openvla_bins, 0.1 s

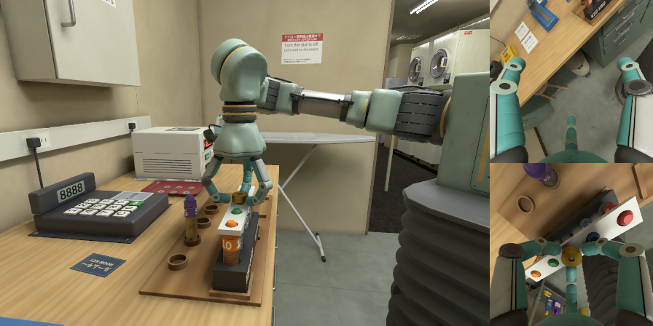R -9 72 492, 0 97 24, 97 -6 25, 36, tips 0 -26 132, 22 13 133, -22 13 133. L 263 24 78, -68 60 43, 41 -17 90, 142, tips 0 82 147, 71 -41 147, -71 -41 147. Base. Camera 308, 0 -97 -23

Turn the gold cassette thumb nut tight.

128 128 127 128 90 119 64 128 128 128 128 128 128 128 128 128 128 128 128 128 128 128 255 128 128 128 128 128 128 128 128 128 128 128 128
